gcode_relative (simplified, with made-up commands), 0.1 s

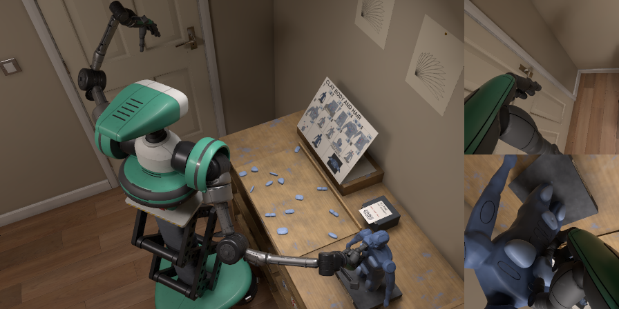R 84 -779 242, 90 -43 -1, -1 1 -100, 17, tips 17 25 106, 17 69 107, 6 44 65, -10 42 58, -21 41 52. L 430 307 629, 0 0 -100, -100 0 0, 96, tips 15 12 123, 21 -106 124, 4 -106 125, -13 -107 122, -28 -104 102. Base. Camera -758 -822 1633, 56 37 -74, 47 -88 -9

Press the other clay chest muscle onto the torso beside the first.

T1 G91 G1 X-0.4 Y0.4 Z-0.5 A0.0 B0.0 C0.0 S18.4
T1 M100 (thumb) -0.5 -1.0 0.0
T1 M100 (index) 0.0 1.1 -0.4
